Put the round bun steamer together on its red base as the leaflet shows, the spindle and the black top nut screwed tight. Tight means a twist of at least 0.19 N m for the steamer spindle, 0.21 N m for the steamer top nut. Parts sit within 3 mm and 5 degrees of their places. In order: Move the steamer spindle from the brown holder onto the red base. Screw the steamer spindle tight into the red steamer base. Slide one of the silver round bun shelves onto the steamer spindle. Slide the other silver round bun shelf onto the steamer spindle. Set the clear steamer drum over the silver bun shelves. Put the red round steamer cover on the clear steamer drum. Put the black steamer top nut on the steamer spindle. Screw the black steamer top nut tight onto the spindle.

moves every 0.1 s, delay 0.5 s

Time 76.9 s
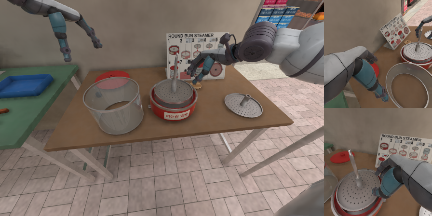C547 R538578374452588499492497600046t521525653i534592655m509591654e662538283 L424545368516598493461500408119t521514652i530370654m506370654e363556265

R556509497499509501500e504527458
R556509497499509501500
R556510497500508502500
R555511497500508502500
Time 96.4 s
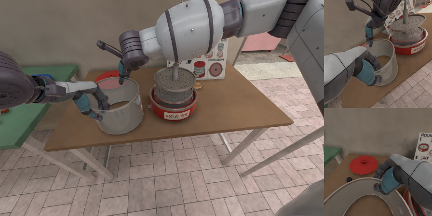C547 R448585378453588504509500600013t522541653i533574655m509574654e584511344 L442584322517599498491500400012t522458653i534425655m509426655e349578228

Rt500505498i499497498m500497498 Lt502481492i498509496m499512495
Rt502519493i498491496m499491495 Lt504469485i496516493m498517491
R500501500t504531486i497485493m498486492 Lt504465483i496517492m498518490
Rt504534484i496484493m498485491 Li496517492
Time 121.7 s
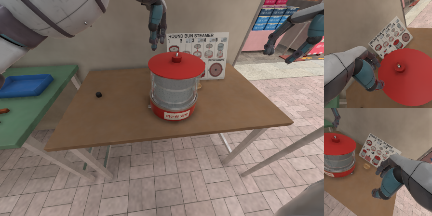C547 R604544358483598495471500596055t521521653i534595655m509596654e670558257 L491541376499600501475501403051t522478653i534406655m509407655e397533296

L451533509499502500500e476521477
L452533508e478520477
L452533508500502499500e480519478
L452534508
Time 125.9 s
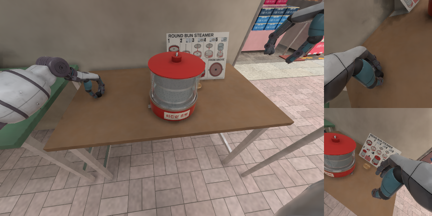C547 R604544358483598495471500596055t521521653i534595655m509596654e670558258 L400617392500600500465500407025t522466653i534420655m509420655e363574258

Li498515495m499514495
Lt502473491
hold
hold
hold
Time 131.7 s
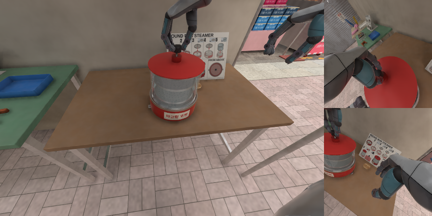C547 R604544358483598495471500596055t521521653i534595655m509596654e670558258 L514543372499600499600500494021t523464653i534422654m509422654e454484299

hold
hold
L501500500499512500500e489503501
L501501500499525500500e475507502
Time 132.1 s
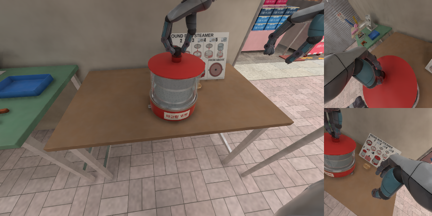C547 R604544358483598495471500596055t521521653i534595655m509596654e670558257 L514546372500600499600500494021t523464653i534422654m509422654e454485299

L501501500500541500500
L501501500500552499500t502473491
L501501499500558499500e438508493
L501501499500559499500e434522495
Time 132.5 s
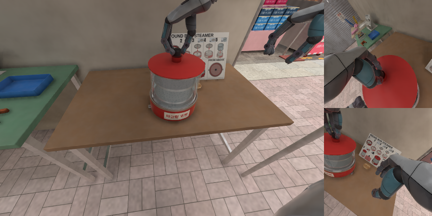C547 R604544358483598495471500596055t521521653i534595655m509596654e670558258 L514546372499600499600501494021t523464653i534422654m509422654e454485300

L501501499500559499500
L502501498499558498500e438528490
L502501498499555498500
L501501498499553498500e455533492
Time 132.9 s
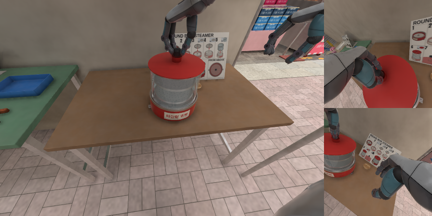C547 R604544358483598495471500596055t521521653i534595655m509596654e670558258 L514546372498600499578501438021t522464653i534422654m509422654e440486299

L501502498499550498500
L501502498499546498500e475527496
L502502498499544498500
L502502498499543499500
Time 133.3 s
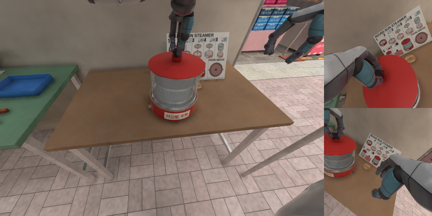C547 R604544358483598495471500596055t521521653i534595655m509596654e670558257 L514546371497600500509501400021t522463653i534422654m509422654e415494296

L501502498498543499500e504537511
L502502498498544499500
L502502498498546499500
L501502498498546500500e532526519
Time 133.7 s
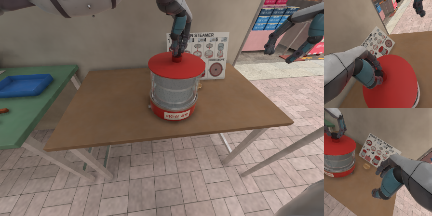C547 R604544358483598495471500596055t521521653i534595655m509596654e670558257 L514546371498600502444501417021t521463653i534423654m509422654e401506293

L502502498498543501500
L502501497498536501500
L502501497498523500500
L502501497499511500500
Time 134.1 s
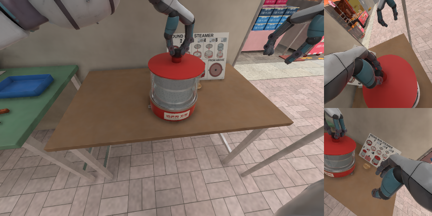C547 R604545358483598495471500596055t521521653i534595655m509596654e670558257 L514547371500600503407501464021t521464653i533423654m509422654e401520297

L501501497499503501500
hold
Lt505471491i498513496
L500500499500500500500
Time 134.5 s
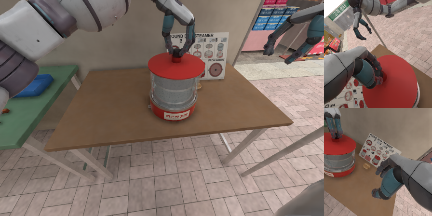C547 R604545358484598495471500596055t521521653i534595655m509596654e670558257 L513547371502600502402501518021t521464653i533424654m509422654e413528303

hold
L500500499
L501500499
L500500500500500500500
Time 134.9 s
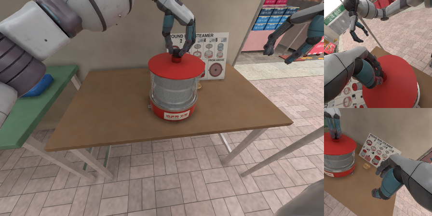C547 R604545358483598495471500596055t521521653i534595655m509596654e670558257 L513547372501600502403501523021t521465653i533424654m509423654e416529304

hold
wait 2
L501501498499499500500t504477493i498511496m499510496
L502502497498498501500t501491498i499504499m500504499
Lt501500500i500499500m500499500
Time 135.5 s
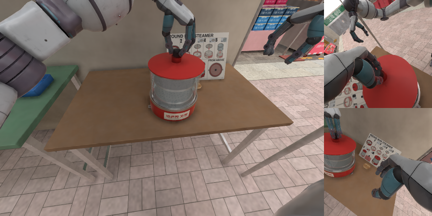C547 R604545358483598495471500596055t521521653i534595655m509596654e670558257 L513546372502600503403501524021t521464653i534423655m509422654e416529305

Lt501500500
L501502498500498500500t501500500i500498500m500499500
L500501498500494500500m500499500
L500501499500485500500t501501499i500497500m500497500
L501500500500476500500t502503499i500494500m500494500e475491489
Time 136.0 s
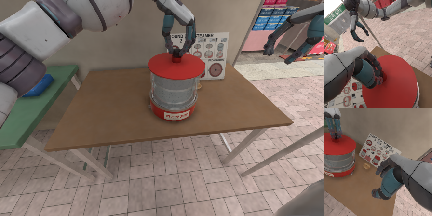C547 R604545358483598495471500596055t521521653i534595655m509596654e670558257 L513547371501600501402501522022t520465653i533423654m509422654e416529304

L500500500500465500500e467479484
L500499500500458500500i500496500
L500499500501455499500t500499500e469470480
L500500500501455499500t499498501
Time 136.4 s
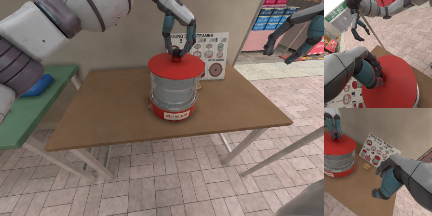C547 R604545358483598495471500596055t521521653i534595655m509596654e670558257 L514547371501600501401501516027t520468653i534421654m509420654e415529304

L500500500501456499500
L500500500501457499500e497458487
L501500500501457500500e505461491
L500499501501456500500e513478500
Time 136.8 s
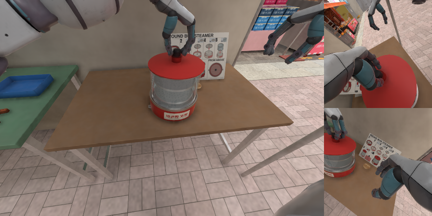C547 R604545358483598495471500596055t521521653i534595655m509596654e670558257 L514547371499600500406499467035t522471652i534416654m509415654e405522299

L501500501501454500500
L500501501501451501500
L500499502501447502500
L501499501501444502500e553472510
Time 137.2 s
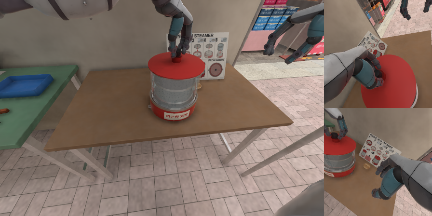C547 R604545358483598495471500596055t521521653i534595655m509596654e670558257 L514547371500600500441500419033t521469653i534415654m509415654e400507293

L501499501501442502500
L500499501501442502500e563484512
L500500501500442502500
L500499500500442502500e560501511
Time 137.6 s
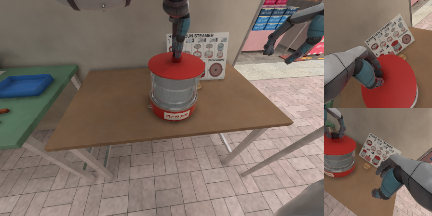C547 R604545358483598495471500596055t521521653i534595655m509596654e670558257 L514547371501600499494499400033t521469653i534415654m509415654e408498294

L500501499500449502500e554499507
L500500500500460502500e545488499
L500498500500476502500e530485495
hold
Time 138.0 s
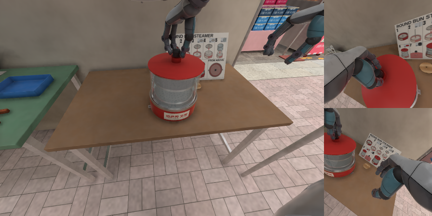C547 R604545358483598495471500596055t521521653i534595655m509596654e669559257 L514548372501600500573499432033t521469653i534415654m509415654e428491299

hold
hold
hold
hold
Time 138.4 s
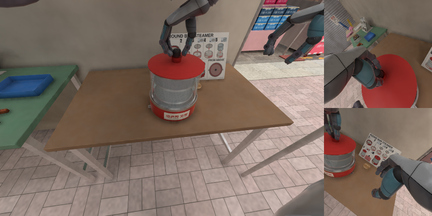C547 R604545358483598495471500596055t521521653i534595655m509596654e669558257 L514548372501600500600499490033t521469653i534415654m509415654e449489301

L500500500
L500500500
hold
hold
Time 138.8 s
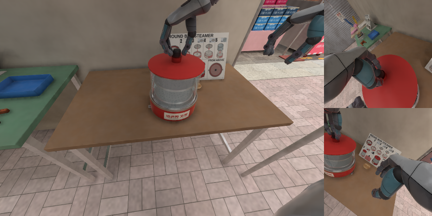C547 R604545358483598495471500596055t521521653i534595655m509596654e670558257 L514547372500600500600500494033t521469653i534415654m509415654e453487300

Lt500496500i500502500m500502500
Lt500494500i500504500m500505500
L501500500500501500500i500504500
L501500500500502500500t500495500i500505500m500505500
L500500500500503500500t500499500i500501500m501500500
L500500500500505500500t501493498i499503499m500503499
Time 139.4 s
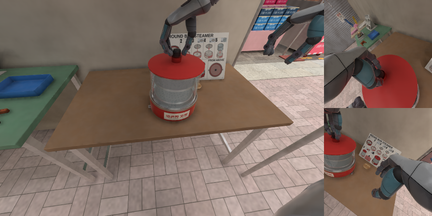C547 R604545358483598495471500596055t521521653i534595655m509596654e670558257 L514547372499600500600501494033t521469653i534415654m509415654e453487301

L500501499500514500500t501487496i499506498m500505498
L500501499500525500500t501483495i499508498m499508497e475501499
L499500500500539499500
L499500500499550499500i499509498
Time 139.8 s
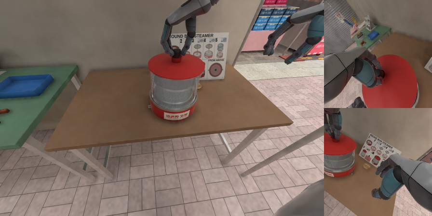C547 R604545358483598495471500596055t521521653i534595655m509596654e670558257 L514547372499600500600501493025t521464654i534418655m509419655e453487300

L499500500500556499500
L500500500500558499500
L500500500500558499500e437516488
L500500500500557498500
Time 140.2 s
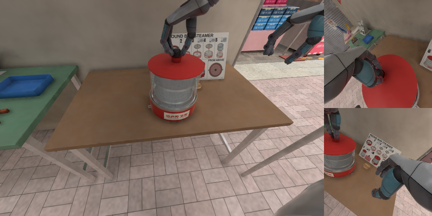C547 R604545358483598495471500596055t521521653i534595655m509596654e669558257 L514548372499600500596501474023t522462653i534418655m509419654e447487300

L500500500500554498500e447528490
L500500500499551498500
L501500500499547498500e466535496
L501500501499544498500e476534499
